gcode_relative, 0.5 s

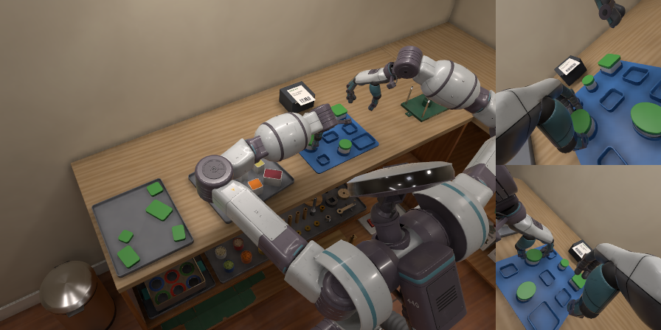R 639 -386 192, 0 0 -100, 96 29 0, 61, tips 21 17 153, 34 98 155, 10 99 155. L 688 -194 56, 0 -1 -100, -94 34 0, 51, tips 20 -21 153, 34 -92 154, 9 -92 153. Base. Camera -148 640 1248, 55 -35 -76, -55 -84 -1

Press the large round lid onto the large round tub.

T1 G91 G1 X0.0 Y0.0 Z0.0 A0.0 B0.0 C0.0 S60.5
T2 G91 G1 X-0.4 Y-0.2 Z8.7 A0.0 B0.0 C0.0 S52.3
T2 M100 (thumb) -3.1 31.5 6.1
T2 M100 (index) 1.6 -15.0 2.1
T2 M100 (middle) 0.0 -15.0 3.4
